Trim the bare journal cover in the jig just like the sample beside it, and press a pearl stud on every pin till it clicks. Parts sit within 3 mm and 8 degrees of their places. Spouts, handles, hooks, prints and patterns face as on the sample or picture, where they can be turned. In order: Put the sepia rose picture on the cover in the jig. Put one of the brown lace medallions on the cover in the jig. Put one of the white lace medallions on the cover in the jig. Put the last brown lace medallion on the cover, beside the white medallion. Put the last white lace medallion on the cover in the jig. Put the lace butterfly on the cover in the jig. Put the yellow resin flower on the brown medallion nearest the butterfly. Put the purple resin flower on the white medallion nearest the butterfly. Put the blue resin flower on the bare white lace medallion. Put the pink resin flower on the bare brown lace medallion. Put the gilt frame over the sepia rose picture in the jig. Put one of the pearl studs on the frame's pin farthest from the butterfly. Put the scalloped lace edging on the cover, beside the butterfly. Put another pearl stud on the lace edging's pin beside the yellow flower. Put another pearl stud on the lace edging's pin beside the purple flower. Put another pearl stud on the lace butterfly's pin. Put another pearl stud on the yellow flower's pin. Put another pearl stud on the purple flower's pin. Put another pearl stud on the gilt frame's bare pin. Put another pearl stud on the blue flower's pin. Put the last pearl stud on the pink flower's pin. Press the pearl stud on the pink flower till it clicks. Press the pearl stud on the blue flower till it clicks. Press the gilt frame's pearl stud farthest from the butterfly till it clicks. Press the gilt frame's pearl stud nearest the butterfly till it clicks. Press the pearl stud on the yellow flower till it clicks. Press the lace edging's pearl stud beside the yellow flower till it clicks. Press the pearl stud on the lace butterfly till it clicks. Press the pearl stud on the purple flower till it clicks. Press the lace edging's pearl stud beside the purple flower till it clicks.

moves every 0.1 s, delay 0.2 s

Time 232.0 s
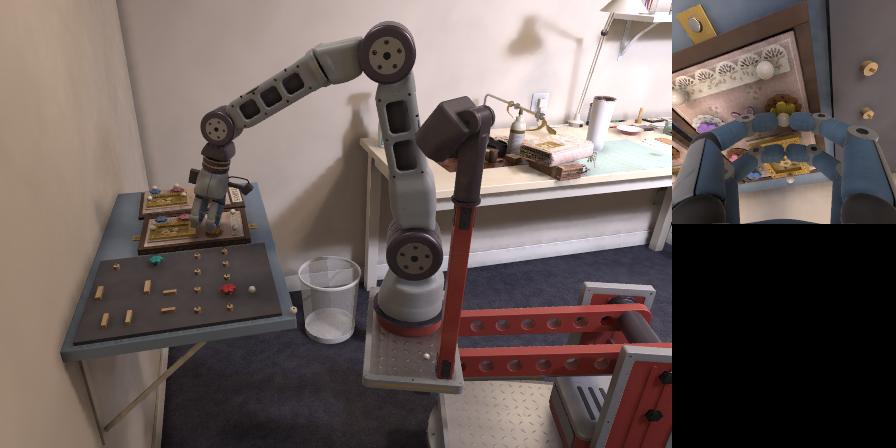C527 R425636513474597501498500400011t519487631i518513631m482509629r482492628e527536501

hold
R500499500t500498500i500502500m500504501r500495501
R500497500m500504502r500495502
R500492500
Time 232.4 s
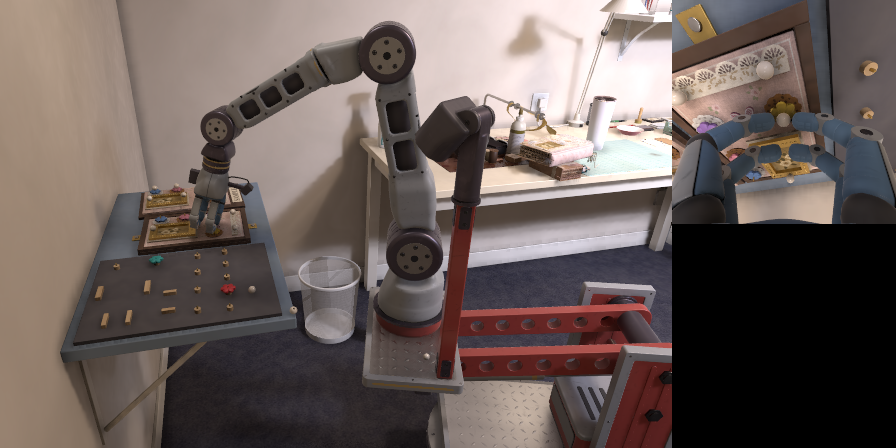C527 R425636513474597501498500400018t519483631i518517631m482513629r482489628e527536501

R500487499
R503483493500498501500
R508482485500495502500r500499500
R516487472500493504500
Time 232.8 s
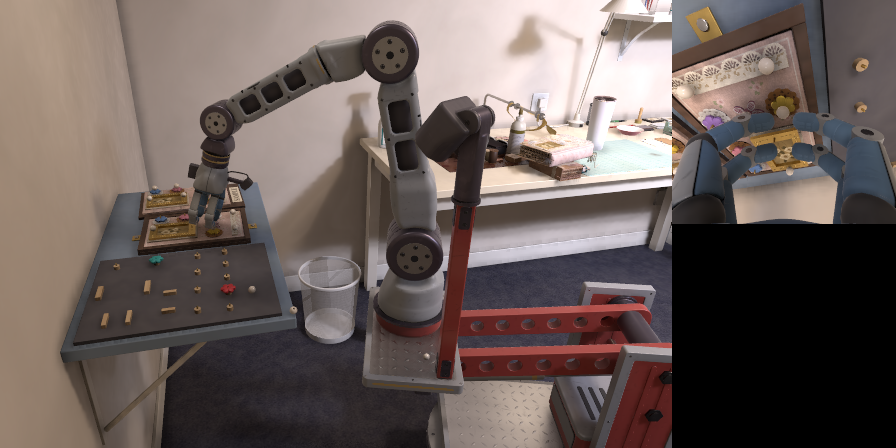C527 R425631513474597501498500400018t519483631i518517631m482516630r482485630e528536501

R521495461499491505500
R524499456499489505500
R524500455499489505500
R525500455499489505500
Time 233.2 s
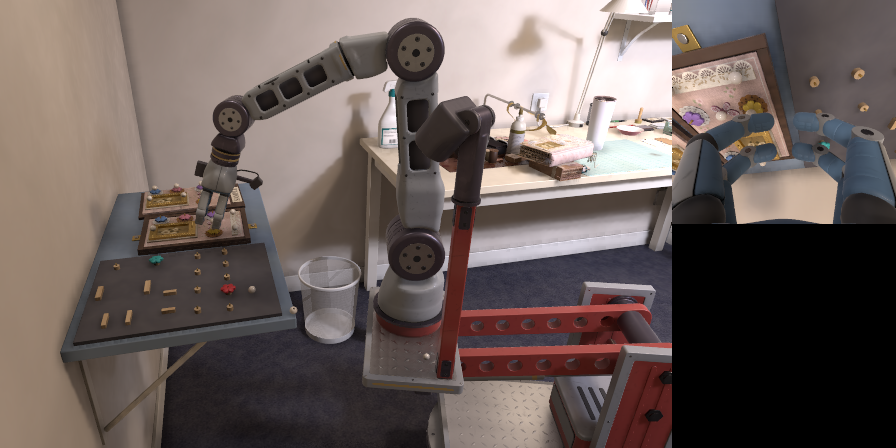C527 R432627499469595497509500400018t519483631i518517631m482516631r482484630e538534499

R525500456498489505500
R524500456498489505500
R524500456498489505500
R524500455497489505500
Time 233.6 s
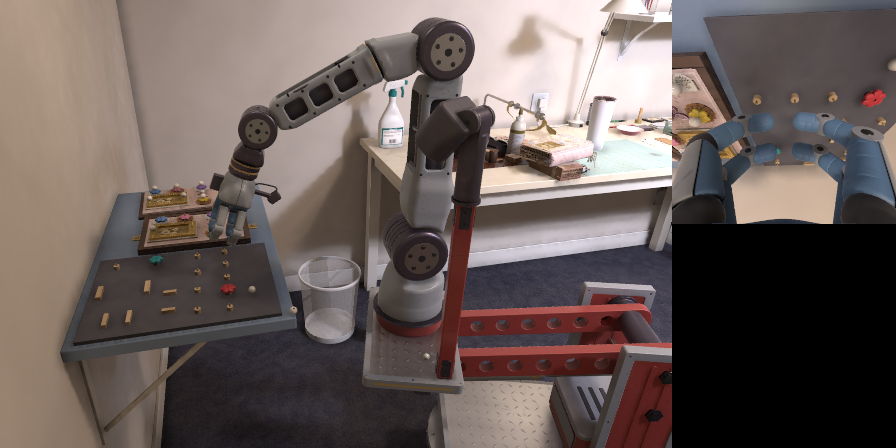C527 R442627480462592490525500403018t519483631i518517631m482516631r482484630e551534499

R524501456497489505500
R522503458497490504500
R520505463498491504500
R513512475498493503500
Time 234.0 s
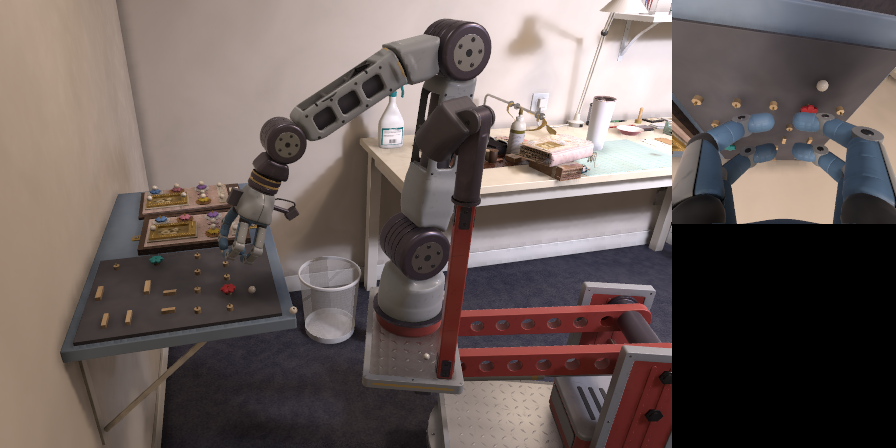C527 R451627461457589482540500408018t519483631i518517631m482516631r482484630e559535503

R507518488
R502516496499498500500
R501509499
R500504500
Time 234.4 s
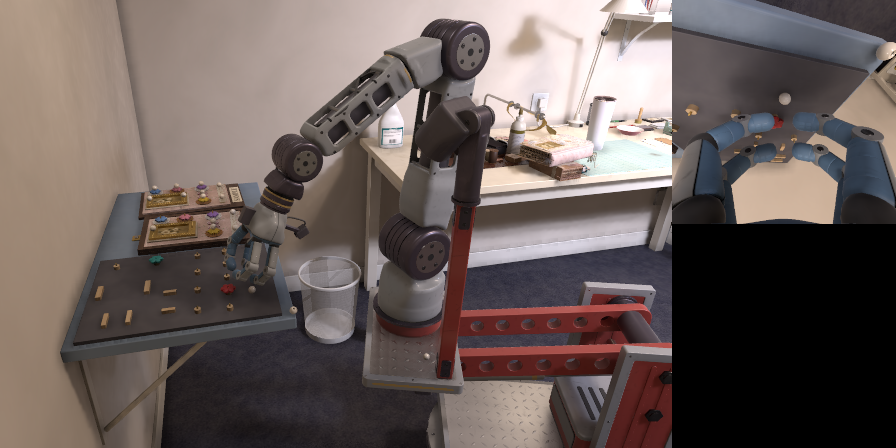C527 R456633452456587477547500412018t519483631i518517631m482516631r482484630e559535505

hold
hold
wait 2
R500504500
R500509500
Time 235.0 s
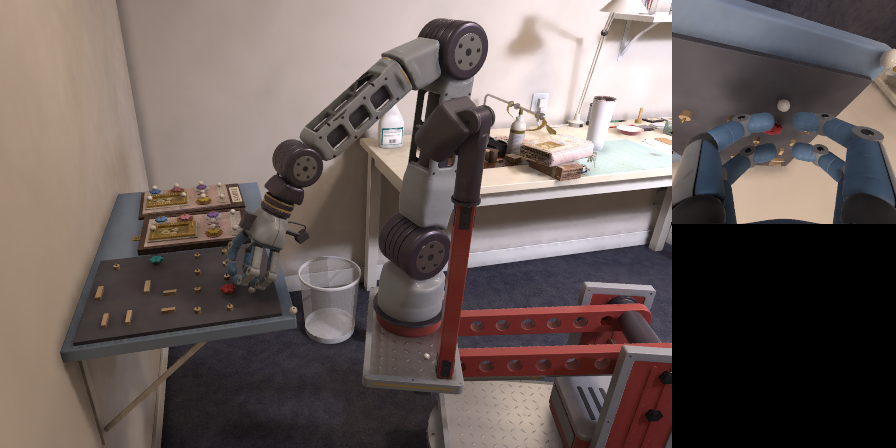C527 R456634452456587476548500412018t519483631i518517631m482516631r482484630e558535504

R500510500
R500508500
R500506500
R500504500
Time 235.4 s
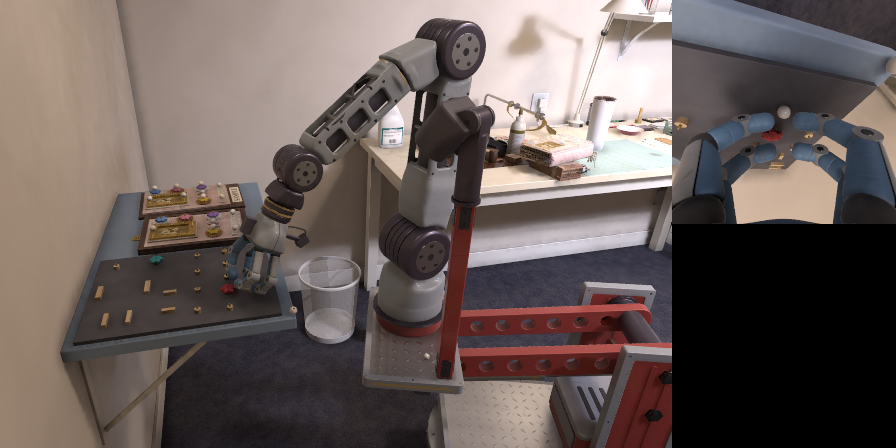C527 R456637452456587476548500412018t519483631i518517631m482516631r482484630e556535504

hold
hold
hold
R501501500t500504500i500497500m500497500r500503500
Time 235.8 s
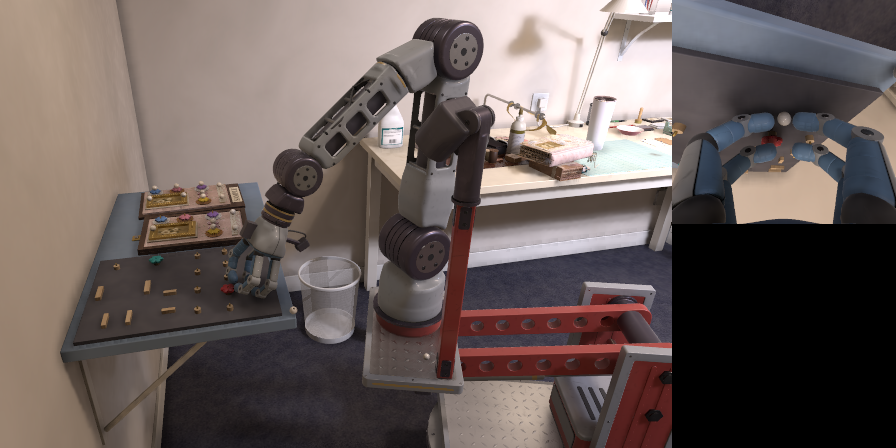C527 R456639452456587476548500412018t519483631i518517631m482516631r482484630e555534503

Rt500505500i500495500m500495500r500505500
Rt500505500i500495500m500495500
Rt500501500i500498500m500499500r500502500
Rt500500499i500497498m500498498r500502499
Rt500501498i500496497m500497498r500502498
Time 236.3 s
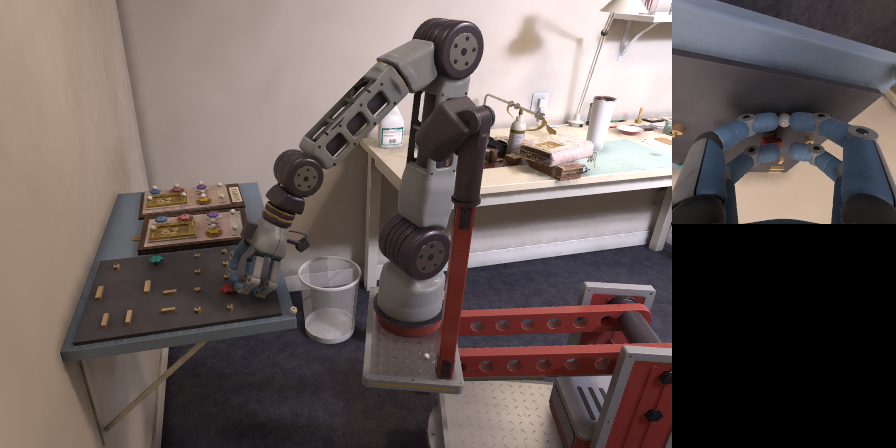C527 R456639452456587476548500412010t519488631i518513631m482512631r482488630e555534503

Rt500503498m500496498r500503498
Ri500497499
hold
Ri500496499r500501500
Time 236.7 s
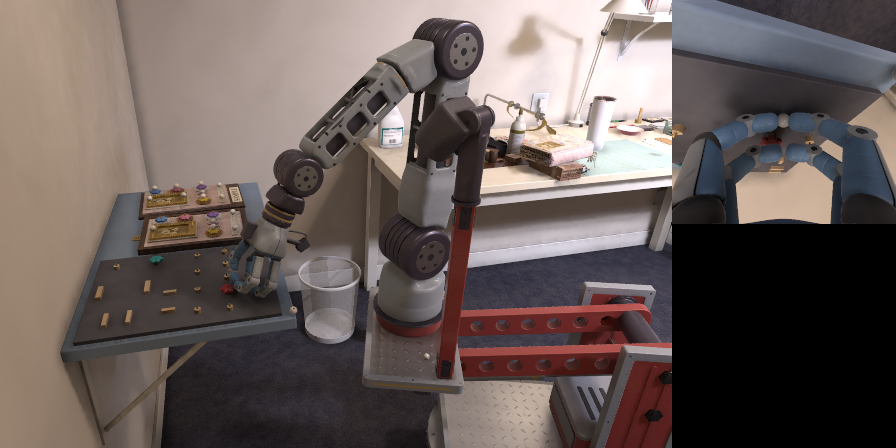C527 R456639452456587476548500412009t519488630i518512630m482509629r482490629e555534503

Ri500495498r500501500
Rm500499500
hold
hold
R500495500
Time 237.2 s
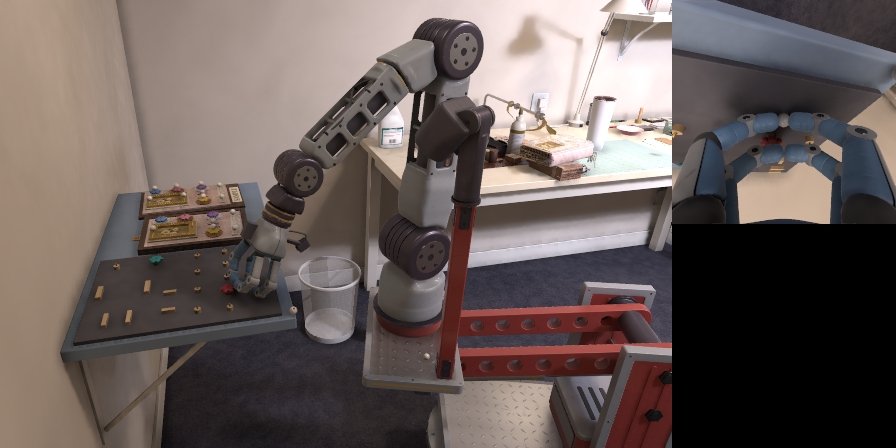C527 R456639452456587476548500412008t519488630i518512631m482507628r482492628e555534503

R500489500
R500480500
R499475502
R493475515500502500500
R487481529500503500500
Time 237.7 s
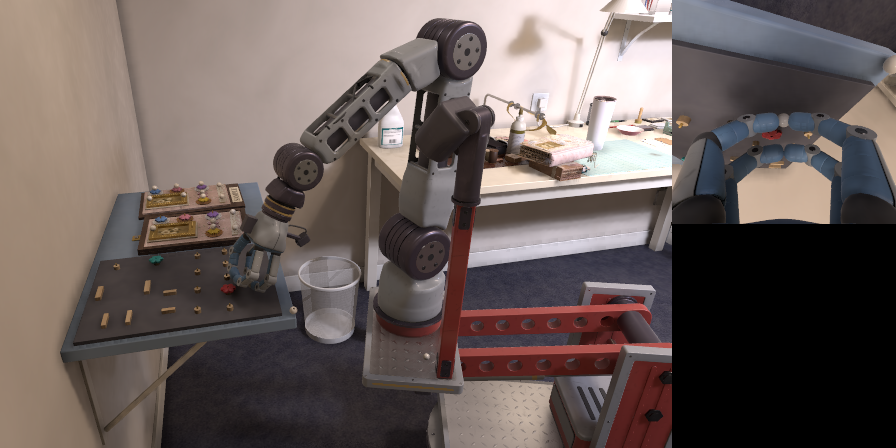C527 R456635452456587476548500412008t519488630i518512631m482507628r482492628e558535504

R482490540500504500500
R479496546500504500500
R477500549500505500500
R477500549501505500500
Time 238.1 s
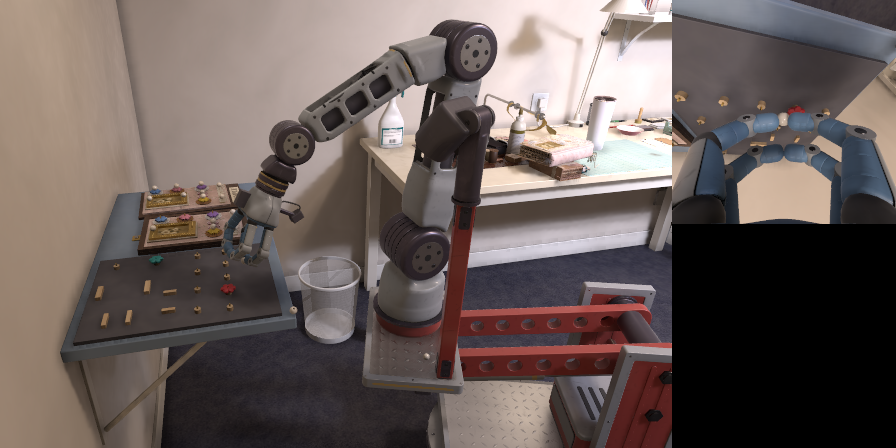C527 R452627462456587477545499411008t519488630i518512630m482507628r482492628e562535504

R477500549501505501500
R478501549501504501500
R478501549501504500500
R477500549501505500500
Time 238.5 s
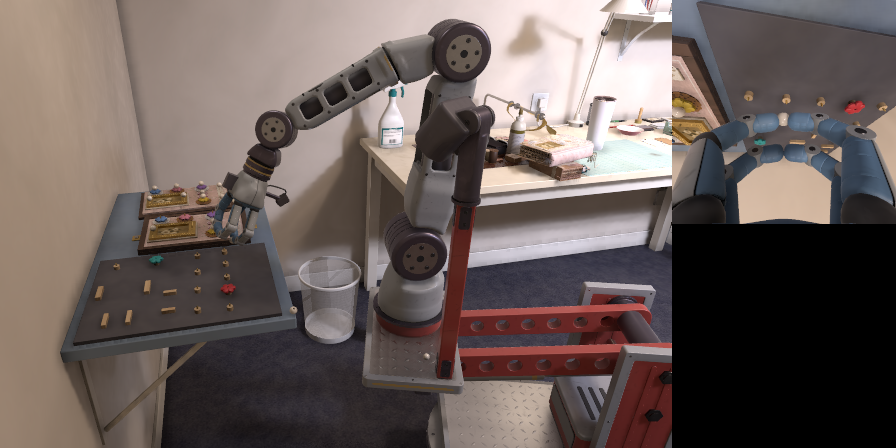C527 R443626483454587480539499408008t519488630i518512630m482507628r482492628e558535499

R477500549500505500500
R478501548500505500500
R478501548501505500500
R478500548501505500500
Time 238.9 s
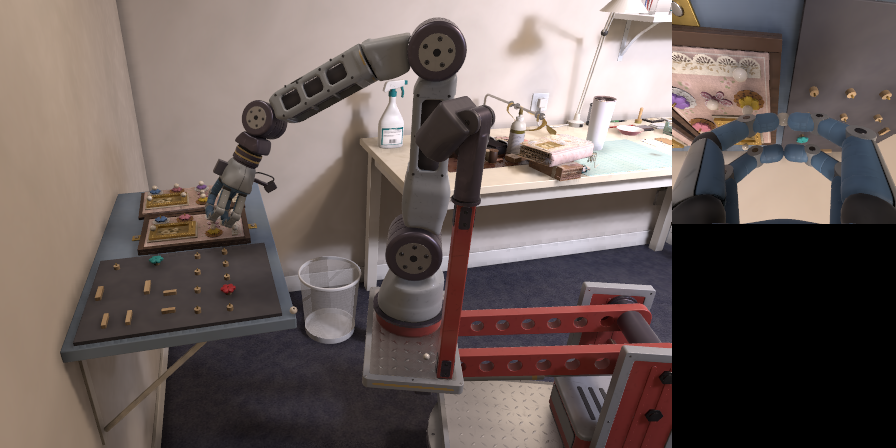C527 R433626504453587483533499406008t519488630i518512630m482507628r482492628e548534498

R479500546501504501500
R481502542501504501500
R485507533500504500500
R490511522500503500500
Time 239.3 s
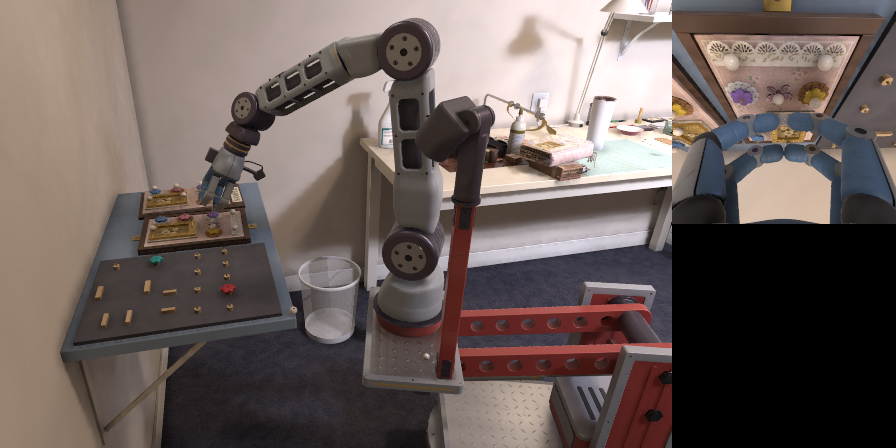C527 R424627525452587486527499404008t519488630i518512630m482507628r482492628e536535503

R495510511
R499507504
R500504500
hold
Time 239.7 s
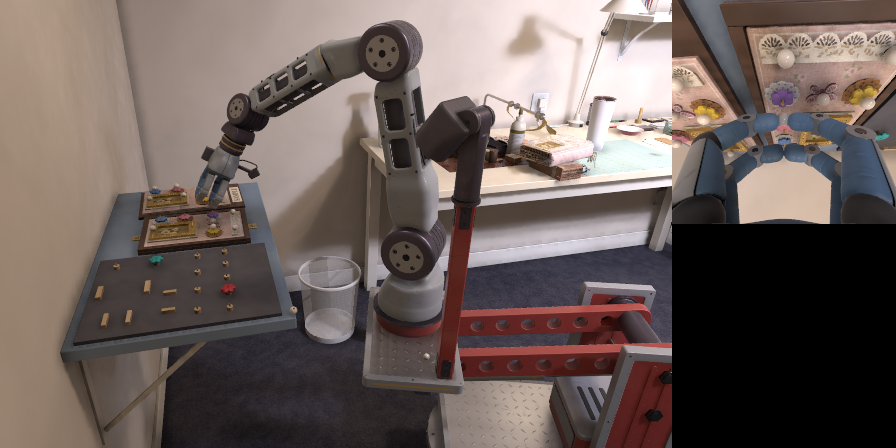C527 R420630535452587488524499403008t519488630i518512630m482507628r482492628e528536507

hold
hold
hold
R499501499
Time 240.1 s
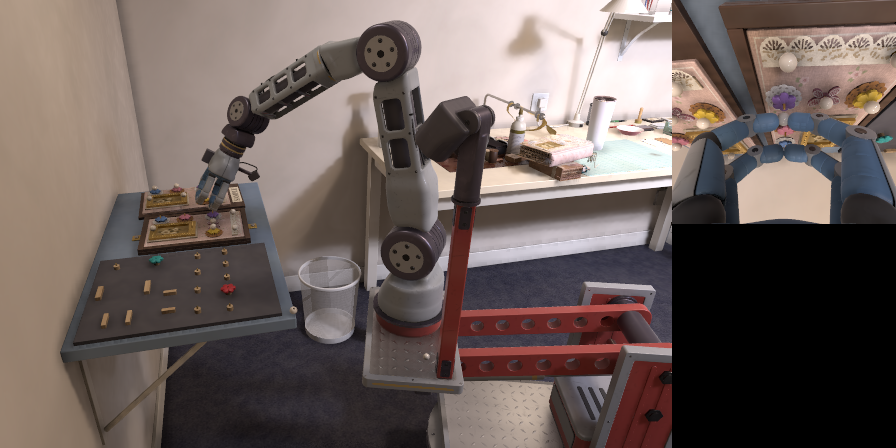C527 R420631535451587488524500403008t519488630i518512630m482507628r482492628e528536507

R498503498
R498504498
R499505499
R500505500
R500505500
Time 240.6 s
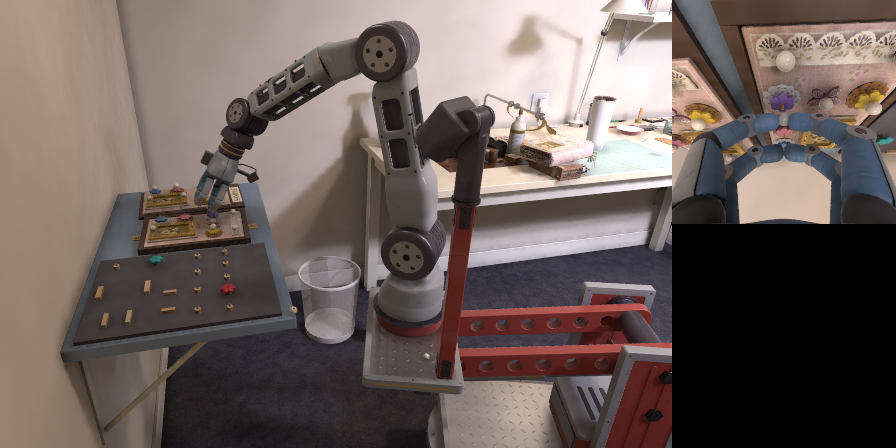C527 R419632534451587488524500403008t519488630i518512630m482507628r482492628e527536507

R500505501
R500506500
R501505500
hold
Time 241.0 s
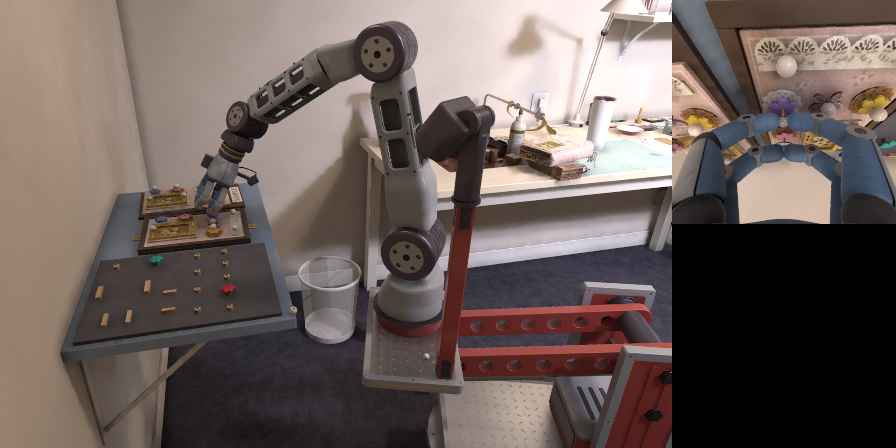C527 R419634534451587488524500403008t519488630i518512630m482507628r482492628e526536507

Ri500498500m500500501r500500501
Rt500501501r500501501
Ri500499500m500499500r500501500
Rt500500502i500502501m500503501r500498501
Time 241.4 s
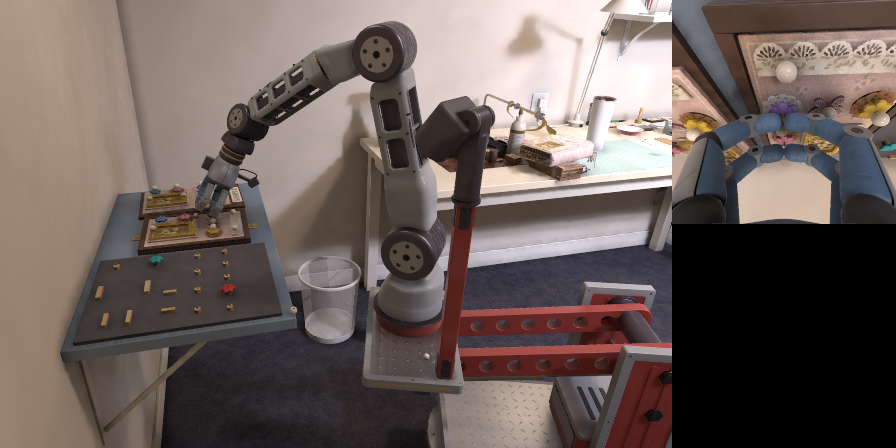C527 R419635534451587488524500403002t519490629i518508629m482507629r482491629e526536508

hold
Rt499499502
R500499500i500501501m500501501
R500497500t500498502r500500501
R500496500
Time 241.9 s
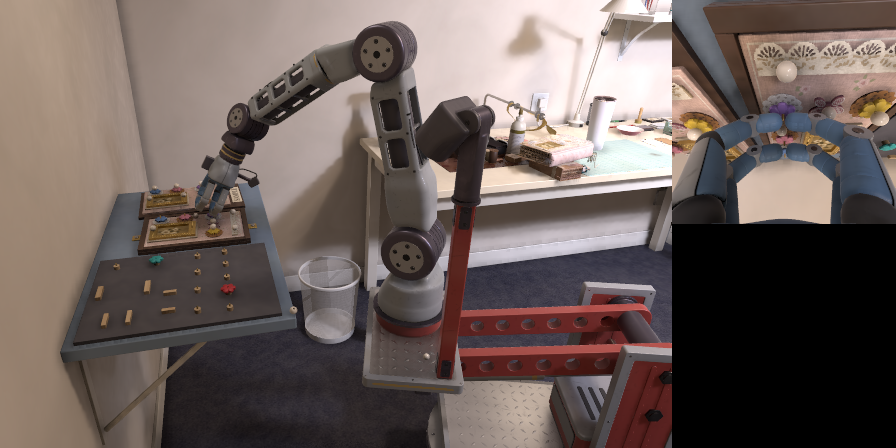C527 R420635534451587488524500403003t519491630i518510630m482510630r482490630e526536508

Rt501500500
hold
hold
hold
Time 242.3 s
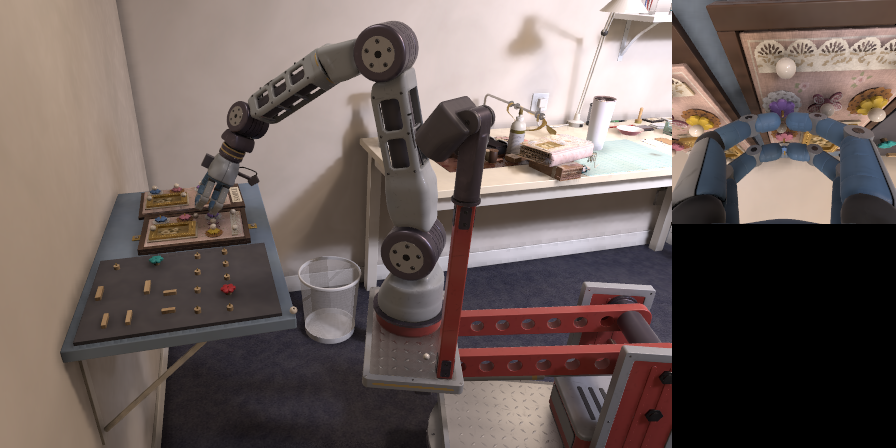C527 R420634534451587488524500403004t519490631i518510631m482510631r482490631e527536507

hold
R500494500t499497499i500503500m500503500r500497500
R499488500t499495499i500505500m500505500r500494500
R495486499501497498500i500505500m500505500r500495500
R489488497501494496500t500497500
R482493496502491494500
R478498495502490494500
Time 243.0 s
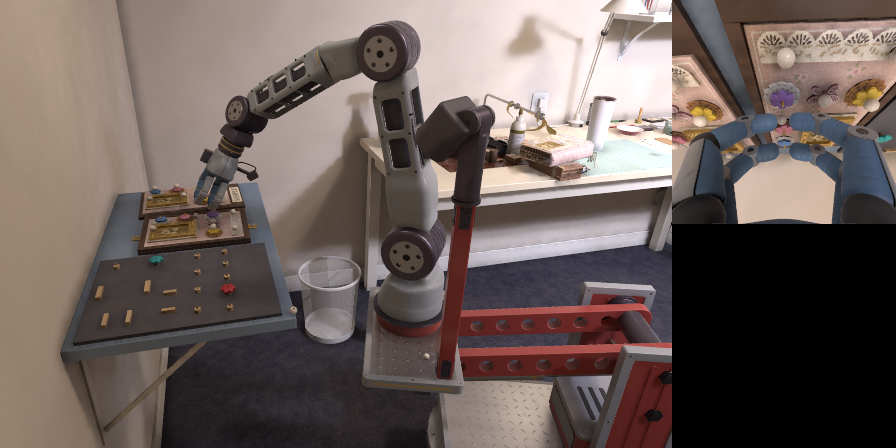C527 R419630534452587488525500403013t518486630i518514631m482514631r482486631e527536507

R481505495502492495500
R487508497502494496500
R494508498501496498500
R498506499
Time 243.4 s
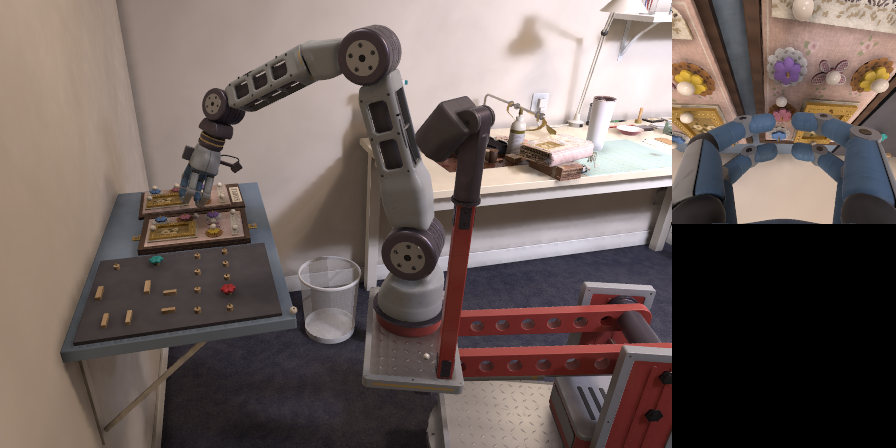C527 R411629533462591485537500407015t518484630i518515631m482515631r482485631e518539510

hold
hold
hold
hold
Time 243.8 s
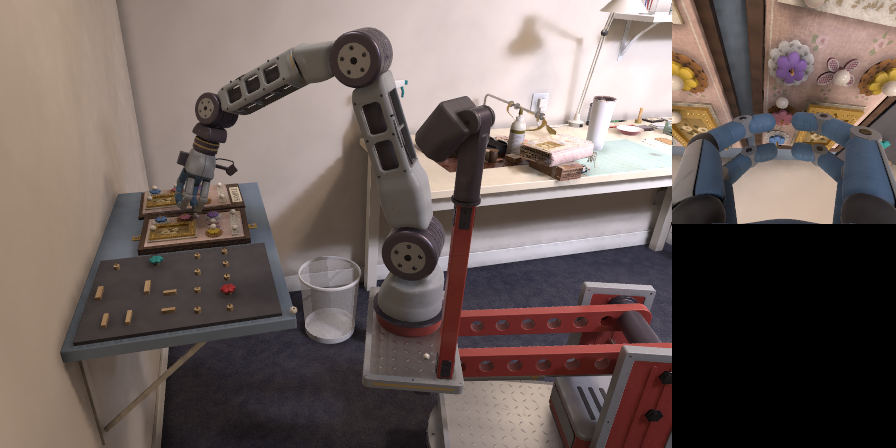C527 R410632532464592484540500408015t518484630i518515631m482515631r482485631e515540510

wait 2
R500506501500503501500
R500511502499507503500
R501512502
R501509501499503501500
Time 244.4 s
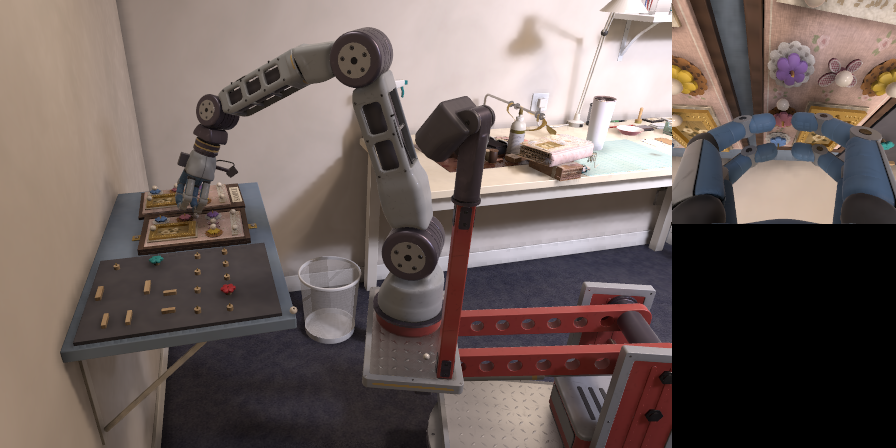C527 R410633532462591485537500407015t518484630i518515631m482515631r482485631e515539510

R500508500
R500506500
R500504500
R500502500
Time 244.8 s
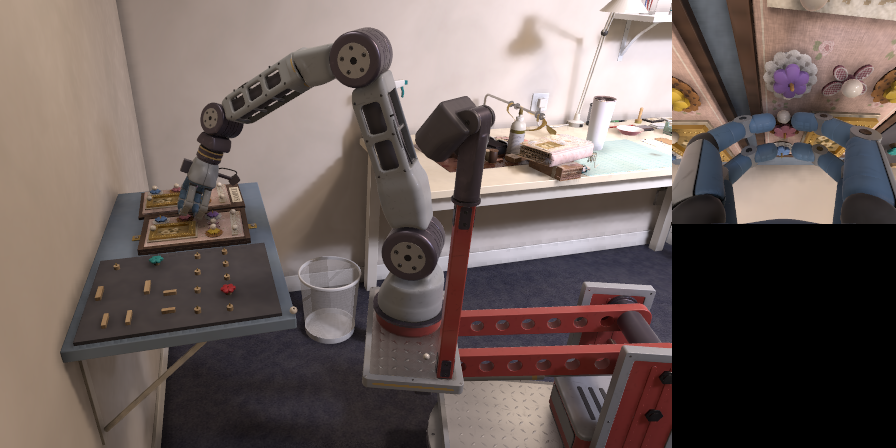C527 R410637533460591486533500406015t518484630i518515631m482515631r482485631e514540511

hold
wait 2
R500501500t500505500i500496500m500496500r500504500
R500502500i500495500m500495500r500505500
Rt500501500i500499500m500499500r500501500
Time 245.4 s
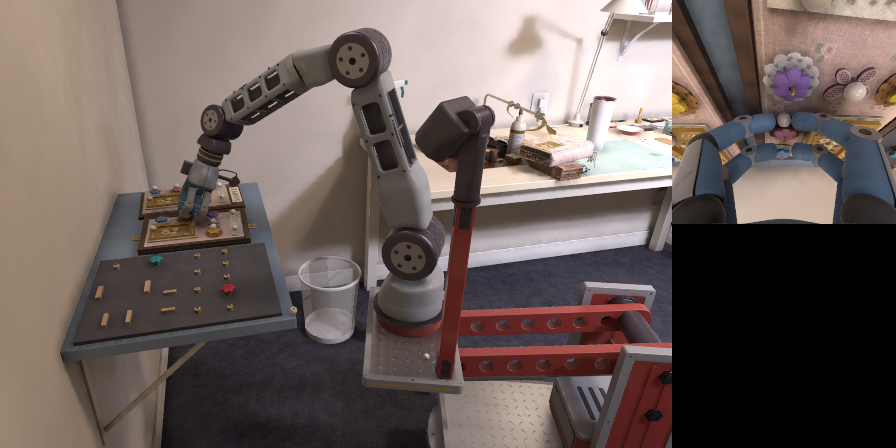C527 R410638533460591486533500406015t518484630i518515631m482515631r482485631e514540511

Rt500501499i500497498m500498498r500503498
Rt500502498i500496497m500498497
Rt500503498m500497498r500503498
Rt500503499
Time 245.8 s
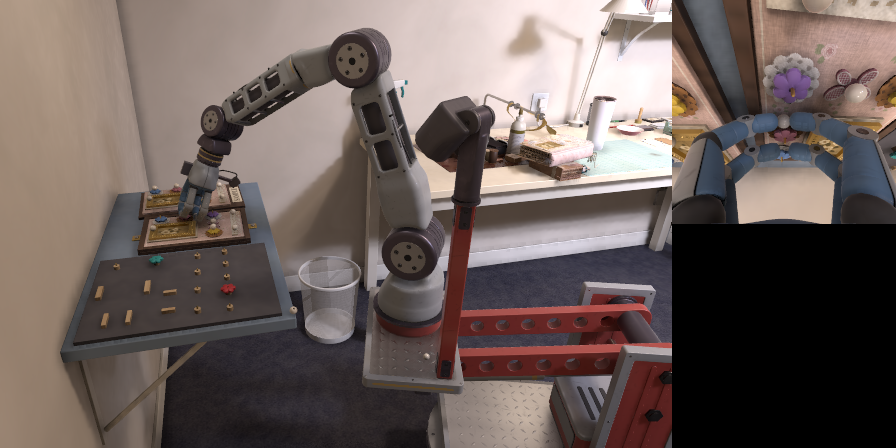C527 R410638533460591486533500406011t518487631i518513631m482512630r482488631e514540511

hold
Ri500496499
hold
hold
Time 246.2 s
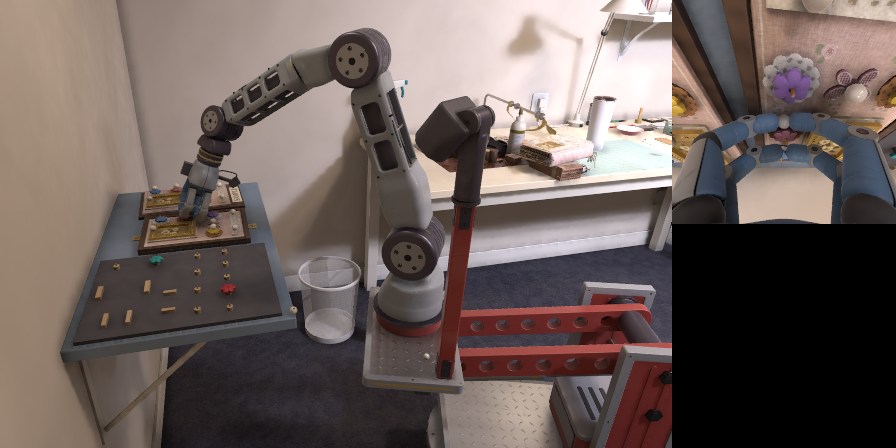C527 R410638533460591486533500406009t518488630i518513630m482509628r482491629e514540511

R500495500
R500489500
R500479500t500503499i500496498m500499500r500501500
R502473497500502500500
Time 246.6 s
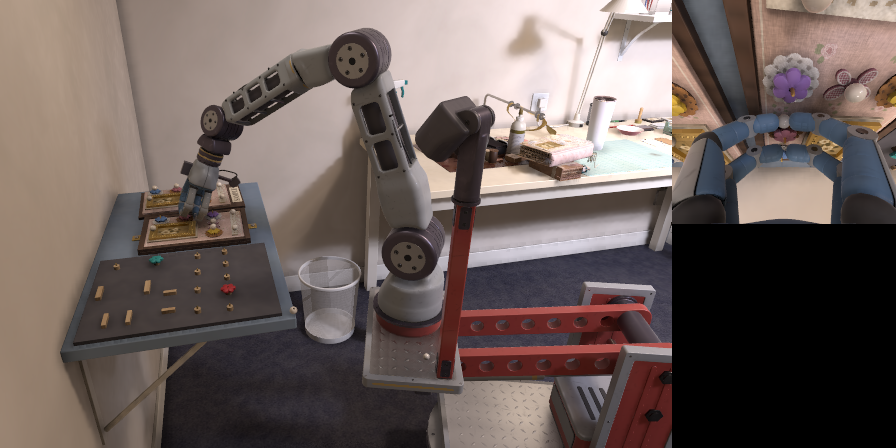C527 R410638533460591486533500406008t518488630i518512630m482509628r482491629e514540511

R513476484501511498500
R526485469501521495500r500501500
R535492460501527494500
R538497458500529493500
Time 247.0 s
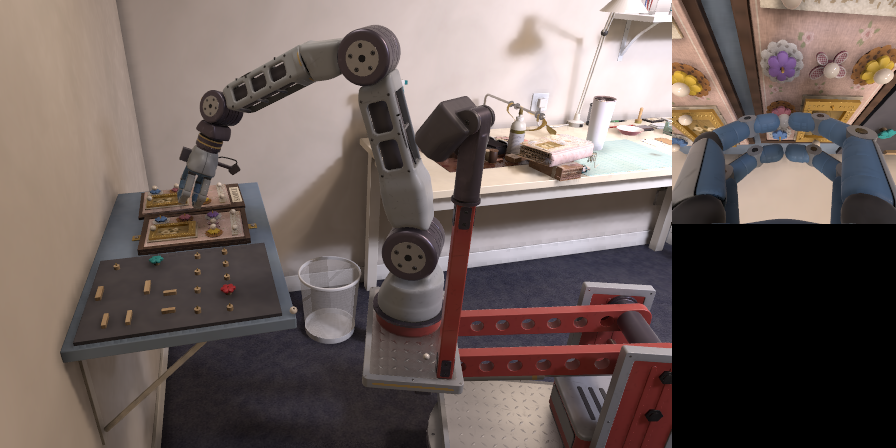C527 R412628530460591489527500404008t518489630i518512630m482509628r482491629e520538508

R538500457499529493500
R538501457499529493500
R538500456498529493500
R538500457497529493500
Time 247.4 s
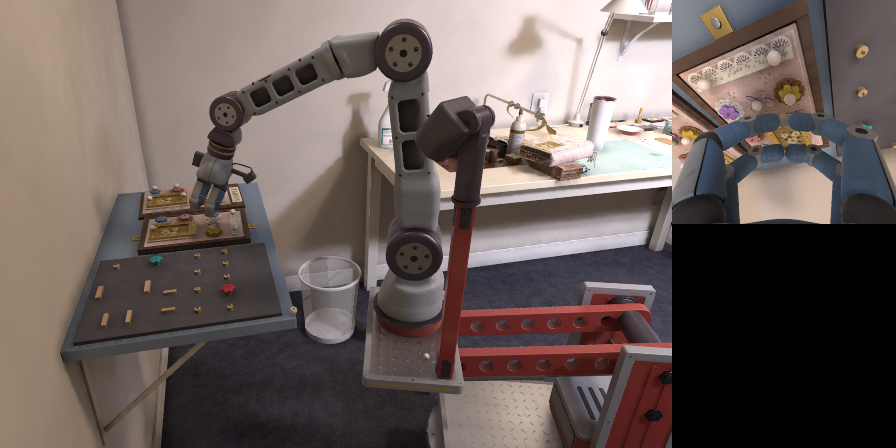C527 R427626513467594504487500401008t518489630i518512630m482508628r482492629e536535500

R538500457496529493500
R538502457495529493500
R536506459495529494500
R532512464495527495500
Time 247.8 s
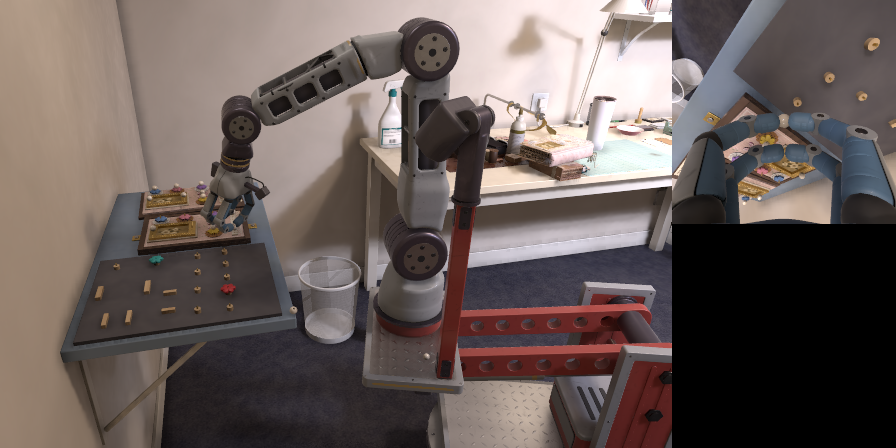C527 R443626495479597513448500415008t518489630i518512630m482508628r482492629e545534498

R520521478496517496500
R507528492498507498500
R500525499
R500516500
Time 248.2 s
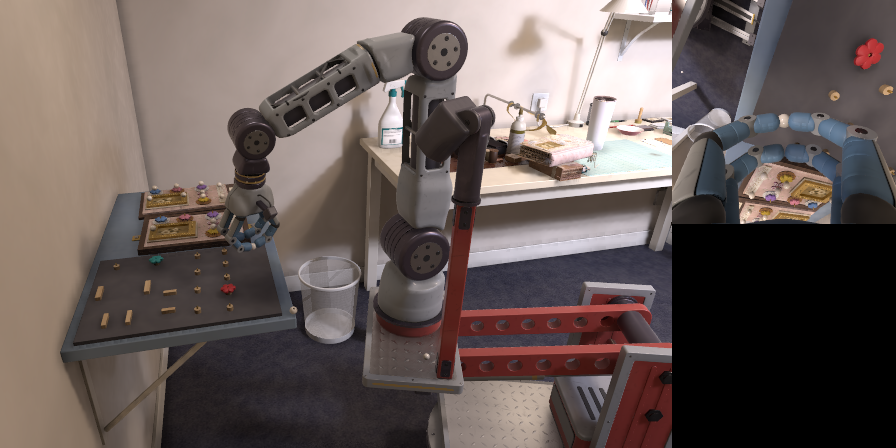C527 R456631481489599513422500438008t518489630i518512630m482508628r482492629e546534499

R500507500
hold
hold
hold
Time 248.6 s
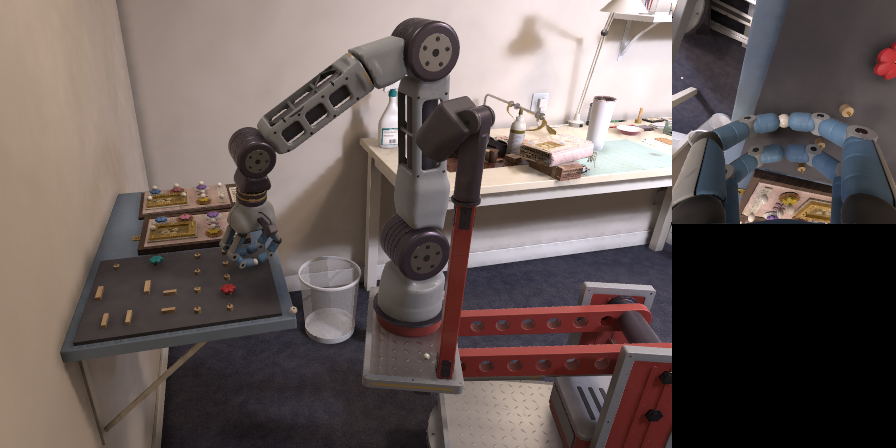C527 R456639481490599513421500439008t518489630i518512630m482508628r482492629e543534497

hold
R500501500
R500503500
R500504500
R500504500
R500504500
